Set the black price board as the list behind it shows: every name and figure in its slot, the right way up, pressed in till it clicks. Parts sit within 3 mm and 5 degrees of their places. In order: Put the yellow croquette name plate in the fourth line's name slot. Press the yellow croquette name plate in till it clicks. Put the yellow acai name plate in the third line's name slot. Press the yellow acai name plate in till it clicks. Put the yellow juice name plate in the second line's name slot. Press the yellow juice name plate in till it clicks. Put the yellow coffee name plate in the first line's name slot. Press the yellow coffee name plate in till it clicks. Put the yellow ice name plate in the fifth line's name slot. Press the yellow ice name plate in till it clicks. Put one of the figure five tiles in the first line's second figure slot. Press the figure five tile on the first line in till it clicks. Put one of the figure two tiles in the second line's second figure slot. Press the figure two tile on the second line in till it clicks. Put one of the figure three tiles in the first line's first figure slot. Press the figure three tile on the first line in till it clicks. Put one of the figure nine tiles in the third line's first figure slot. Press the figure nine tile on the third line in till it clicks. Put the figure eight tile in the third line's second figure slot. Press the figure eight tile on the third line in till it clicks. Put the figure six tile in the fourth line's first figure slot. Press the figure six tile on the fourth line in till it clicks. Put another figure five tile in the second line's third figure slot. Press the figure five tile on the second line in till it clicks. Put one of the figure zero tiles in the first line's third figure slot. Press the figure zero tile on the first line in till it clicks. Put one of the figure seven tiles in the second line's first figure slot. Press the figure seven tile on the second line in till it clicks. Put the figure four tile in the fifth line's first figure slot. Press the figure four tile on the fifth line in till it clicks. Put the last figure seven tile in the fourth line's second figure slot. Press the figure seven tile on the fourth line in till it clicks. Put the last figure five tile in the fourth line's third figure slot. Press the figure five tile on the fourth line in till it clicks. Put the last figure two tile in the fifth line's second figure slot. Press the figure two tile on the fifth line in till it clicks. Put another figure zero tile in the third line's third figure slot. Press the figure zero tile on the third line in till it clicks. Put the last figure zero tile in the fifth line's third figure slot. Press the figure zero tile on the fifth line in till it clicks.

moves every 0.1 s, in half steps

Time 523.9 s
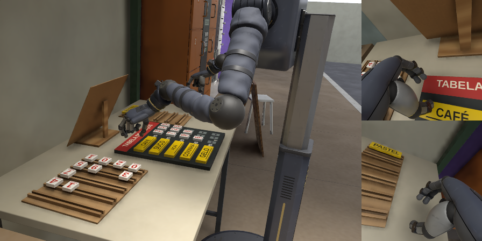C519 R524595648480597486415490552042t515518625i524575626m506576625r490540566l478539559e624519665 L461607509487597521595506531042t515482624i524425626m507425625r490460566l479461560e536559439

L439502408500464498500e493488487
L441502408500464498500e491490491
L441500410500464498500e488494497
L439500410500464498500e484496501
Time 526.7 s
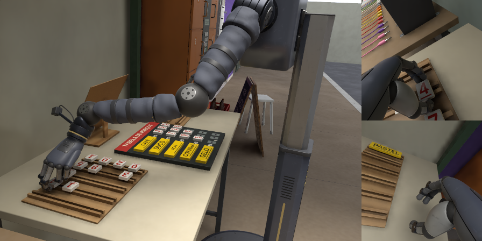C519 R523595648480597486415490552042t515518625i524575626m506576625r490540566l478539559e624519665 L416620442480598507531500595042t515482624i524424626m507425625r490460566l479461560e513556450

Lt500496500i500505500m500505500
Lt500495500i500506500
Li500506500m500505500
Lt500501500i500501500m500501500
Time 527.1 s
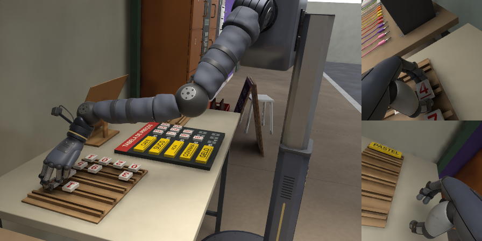C519 R523595648480597486415490552042t515518625i524575626m506576625r490540566l478539559e624519665 L416621442480598507531500595035t515480625i524429626m507429626r490460566l479461560e512556450

Lt500496499i500503499m499502499l500500499
Lt501490498i499504498m499504498r500500497l500499498
L500496500t501487498i499505499m500505499l501500497
L500470500m500505499r500500497l501499497
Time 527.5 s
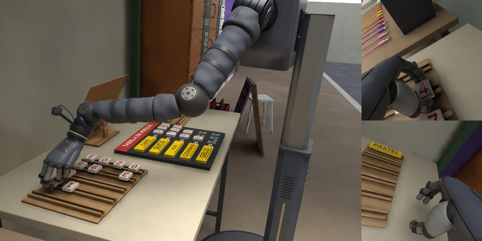C519 R523595648480597486415490552042t515518625i524575626m506576625r490540566l478539559e624519665 L416620442480598507531500595034t515478624i523429625m506429625r490460563l479461557e513556450

L506446504500502500500i500506499r500500497
L528440520500510500500r500500497l500500498
L553450540500518500500m500506498r500500497l500500498e550494450
L572470555500526500500e562496447
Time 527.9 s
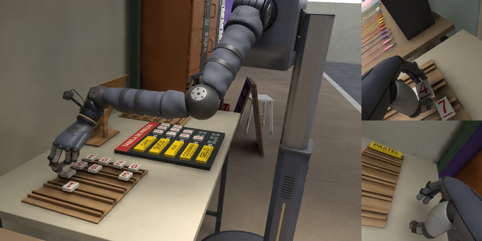C519 R523595648480597486415490552042t515518625i524575626m506576625r490540566l478539559e624519665 L424608448480598508540500592034t515478624i524430625m506429625r490460560l479460554e519555442

L583488564500530500500r500499497l500499498e567498455
L587498568502530500500e567498461
L587502568502532500500
L588504569500532498500t500489498r499499498l500499498
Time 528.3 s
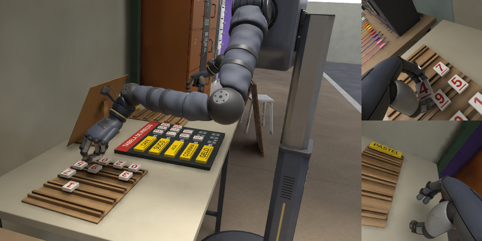C519 R523595648480597486415490552042t515518625i524575626m506576625r490540566l478539559e624519665 L443607462482598513560501580034t515478624i524430625m507430625r491459558l479459553e534554433

L588502569500532498500
L585502568502532500500e546488476
L585502568502532500500r500498499e542486479
L585502568500530500500e539488483
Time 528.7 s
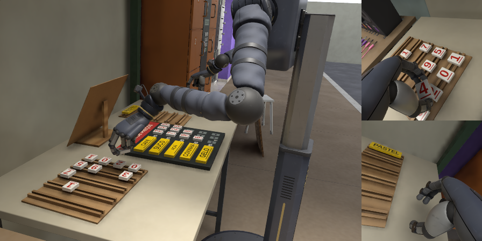C519 R523595648480597486415490552042t515518625i524575626m506576625r490540566l478539559e624519665 L462607478486598517577501563033t515478624i524430625m507430625r490457556l478459551e544552428

L585502568500530500500
L585502568500532498500
L585502568502532498500
L587502568502530500500e528496496
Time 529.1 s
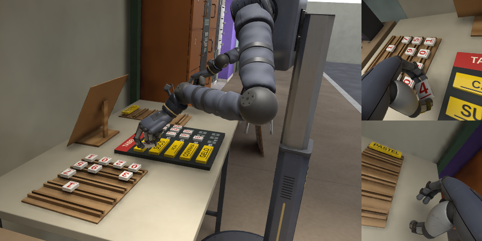C519 R523595648480597486415490552042t515518625i524575626m506576625r490540566l478539559e624519665 L481608493490598520590500543033t515478624i524430625m507430625r490457556l478459551e552551427

L587502568500530500500
L585502566500532500500
L583502566502532498500
L585502568502530498500e523510510
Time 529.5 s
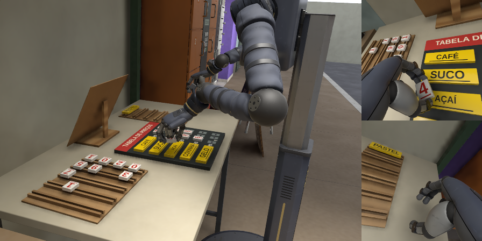C519 R523595648480597486415490552042t515518625i524575626m506576625r490540566l478539559e624519665 L500608507495598521598500521033t515478624i524430625m507430625r490457556l478459551e559552428

L585502568500530500500e521514514
L585502568500532500500e523516518
L585502568500532500500e526516522
L585502568500530500500e526518526
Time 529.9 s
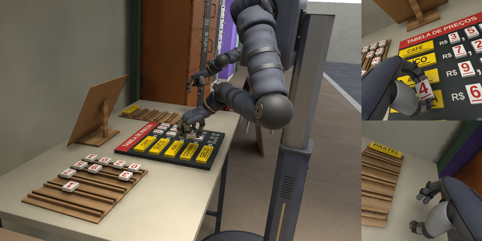C519 R523595648480597486415490552042t515518625i524575626m506576625r490540566l478539559e624519665 L520608522500598521600501498033t515478624i524430625m507430625r490457556l478459551e564556432

L585502568502530498500
L585506568502532498500
L579512564500530500500
L558526546500520500500t502489498i499506499
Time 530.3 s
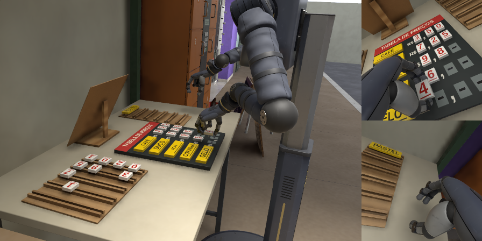C519 R523595648480597486415490552042t515518625i524575626m506576625r490540566l478539559e624519665 L538610537505598521597500476033t515478624i524430625m507430625r490457556l478459551e570560439

L532534526502512500500e499510512
L513524509
L502510500
L500502498500500498500
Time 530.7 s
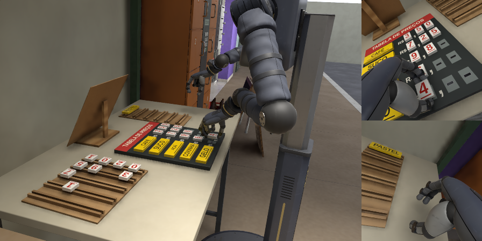C519 R523595648480597486415490552042t515518625i524575626m506576625r490540566l478539559e624519665 L540615539506598521596500473034t516478624i524430625m507430625r490457556l478459551e571561441

hold
hold
L498506502500502500500
L498512504
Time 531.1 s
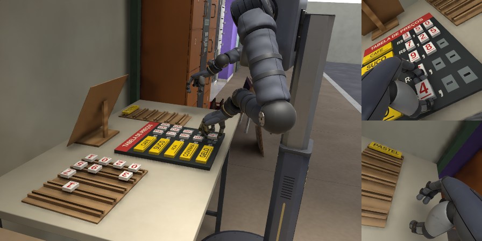C519 R523595648480597486415490552042t515518625i524575626m506576625r490540566l478539559e624519665 L540616539506598521596500472034t516478624i524430625m507430625r490457556l478459551e570562441

L498514502
L500514500
L500512500
L500510500t500489498m500505499
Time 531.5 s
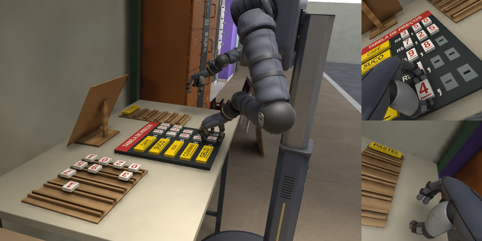C519 R523595648480597486415490552042t515518625i524575626m506576625r490540566l478539559e624519665 L540619539506598521596500472034t516478624i524430625m507430625r490457556l478459551e570562441

L500506500
hold
hold
Lt500494499i500503499m500502499
Lt501500500i500500501m499500500
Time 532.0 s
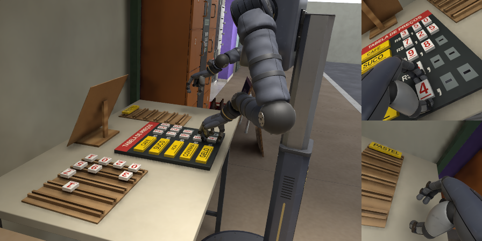C519 R523595648480597486415490552042t515518625i524575626m506576625r490540566l478539559e624519665 L540619539506598521596500472034t515479624i524430625m507430625r490457556l478459551e570562441

Lt500501500i500498500m500498500
Lt500502500i500497500m500497500
Lt500503500i500497499m500496500
hold
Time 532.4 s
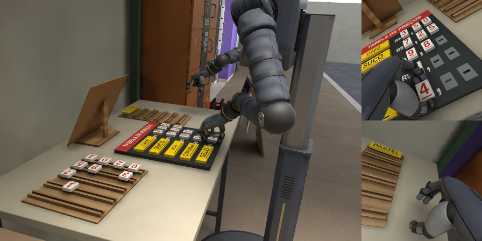C519 R524595648480597486415490552042t515518625i524575626m506576625r490540566l478539559e624519665 L540619539506598521596500472039t516482625i524426625m507428625r490457556l478459551e570562441

Lm500496501
Lm500496501
Lm500496501
Lm500496501
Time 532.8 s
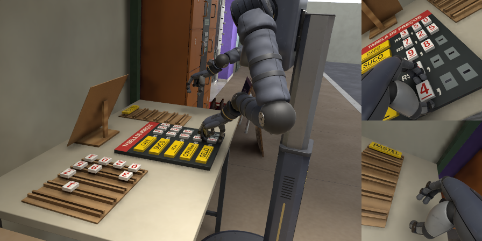C519 R524595648480597486415490552042t515518625i524575626m506576625r490540566l478539559e624519665 L540619539506598521596500472041t516483625i524426625m507427625r490457556l478459551e570562441

L498492500t500499500m500495501
L498476500
L486472503502500506500i500499500r500501501l500500501
L464482507505498516500m500501500r500502504l500500503
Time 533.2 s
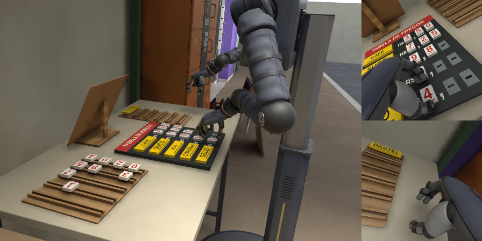C519 R523595648480597486415490552042t515518625i524575626m506576625r490540566l478539559e624519665 L538615540503597522596504472043t516482625i524425625m507423626r490457556l478459552e570562441

L463500509505498516500t499500500r500501503l500501503
L480516506r500502506l501502505
L494526500500500504500r500501504l500501503e492504503
L500532498r500500504l500500503
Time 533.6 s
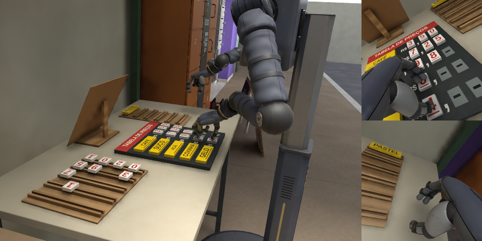C519 R524595648480597486415490552042t515518625i524575626m506576625r490540566l478539559e624519665 L534616541497597524596510473043t515482624i524425625m507424626r490459562l478460556e569563442

L500536498t500499500r500500502l500500502
L498536498r500500502
hold
Lt500502502r500500501l501500501
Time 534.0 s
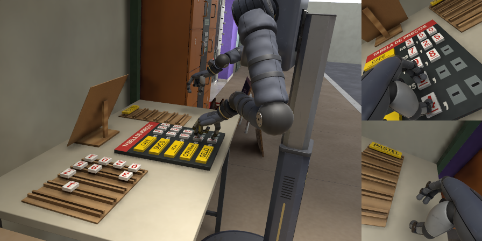C519 R524595647480597486415490552042t515518625i524575626m506576625r490540566l478539559e624519665 L534616541499597524596508472041t515480623i524425625m507424626r490459565l478460558e568563442

hold
L496518498t500502502
L494492498t500503503
L481468489500492504500
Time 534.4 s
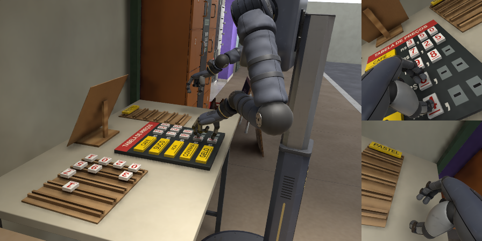C519 R523595648480597486415490552042t515518625i524575626m506576625r490540566l478539559e625519665 L533615540498597523596508473043t515483625i524425625m507424626r490459565l479460559e568563442

L462450473502484502500
L442456454502476502500t500499499r500500501e486484477
L427476441502470500500l500501501e478484476
L417490436502468498500e478486478
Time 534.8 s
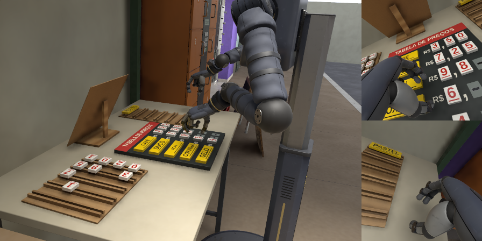C519 R524595648480597486415490552042t515518625i524575626m506576625r490540566l478539559e625519665 L519607530494597524599508492043t515482625i524425625m507424626r490459566l479461560e566560438

L413498436500468498500e479488482
L413500436500466500500e479490486
L415500436500466500500e479494490
L417500436500466498500e477496492
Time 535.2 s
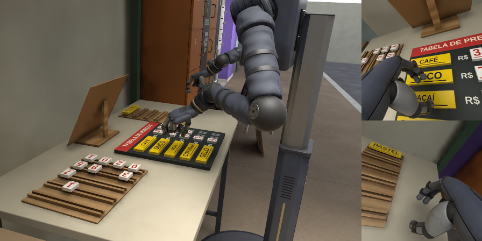C519 R523595648480597486415490552042t515518625i524575626m506576625r490540566l478539559e624519665 L500607516489597522598507517043t515482625i524425625m507424626r490459566l479461560e561558434

L417502436500466498500e476500496
L415502436500466498500
L415500436500466498500
L415500436500468498500
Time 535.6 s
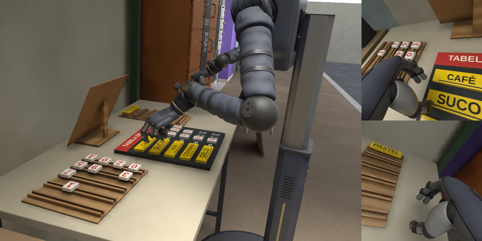C519 R523595648480597486415490552042t515518625i524575626m506576625r490540566l478539559e624519665 L481607501486597519591505542043t515482625i524425625m507424626r490459566l479461560e556558434

L415500436500468498500e466506507
L415500436502466500500e463506509
L415500434500466500500e461510515
L415502436500466498500e459512519
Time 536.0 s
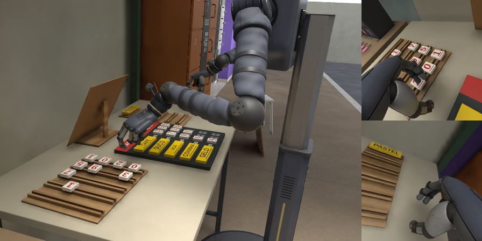C519 R523595648480597486415490552042t515518625i524575626m506576625r490540566l478539559e624519665 L462607487483597516578503563043t515482625i524425625m507424626r490459566l479461560e548560436

L415500438500466498500e454512524
L415500438500466498500e450510526
L417500436500466498500e446508528
L415500436500466498500e442506531
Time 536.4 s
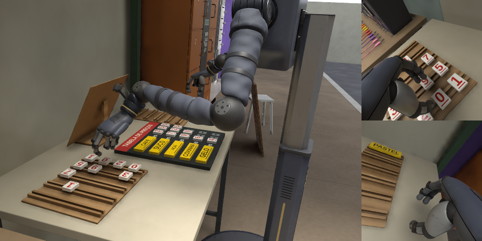C519 R523595648480597486415490552042t515518625i524575626m506576625r490540566l478539559e624519665 L443607473481597512559502581043t515482625i524425625m507424626r490459566l479461560e537562442

L415500436502468498500e438502533
L415502436500468500500e434498535
L417510438500468500500e431494537
L432520451500472498500e439492537
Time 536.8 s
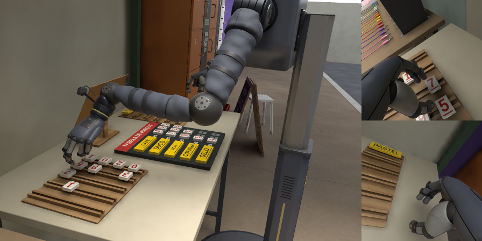C519 R523595648480597486415490552042t515518625i524575626m506576625r490540566l478539559e624519665 L425609459480598509538500593043t515482625i524425625m507424626r490459566l479461560e522562449

L458532469500482500500
L481532485
L496516494498498500500
hold
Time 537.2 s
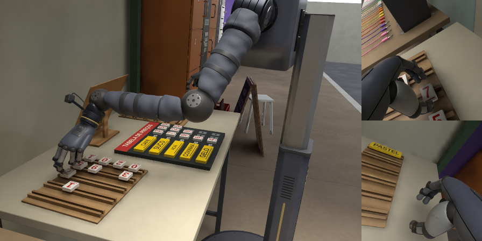C519 R523595648480597486415490552042t515518625i524575626m506576625r490540566l478539559e624519665 L421614456480598507532500595043t515482625i524425625m507424626r490459566l479461560e517561454

hold
hold
L498518498500498502500
L498532496
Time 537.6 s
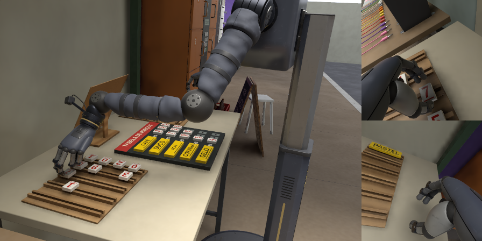C519 R523595648480597486415490552042t515518625i524575626m506576625r490540566l478539559e624519665 L421617456479598507531500595043t515482625i524425625m507424626r490459566l479461560e517561454

L500530498
L500520498
L502512500
hold
